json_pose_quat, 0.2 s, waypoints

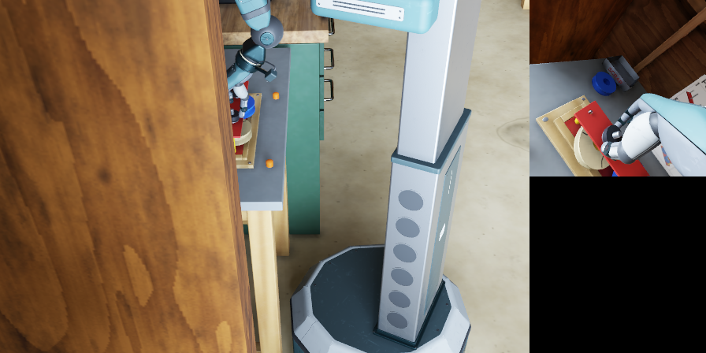R 361 178 950, -1 -10 -99, 81 58 -6, 16, tips 17 25 124, 15 67 125, 6 44 64. Base. Camera -408 1299 1847, 40 -66 -63, -87 -48 -6
{"arm": {"position": [0.361, 0.178, 0.950], "rotation": [0.021, 0.457, 0.888, -0.047], "gripper": 0.016, "thumb": [0.017, 0.025, 0.124], "index": [0.015, 0.067, 0.125], "middle": [0.006, 0.044, 0.064]}, "base": [0.000, 0.000, 0.000]}

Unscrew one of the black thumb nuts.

{"arm": {"position": [0.360, 0.179, 0.950], "rotation": [0.061, 0.394, 0.915, -0.063], "gripper": 0.001, "thumb": [0.016, 0.045, 0.118], "index": [0.018, 0.049, 0.119], "middle": [0.006, 0.045, 0.062]}}
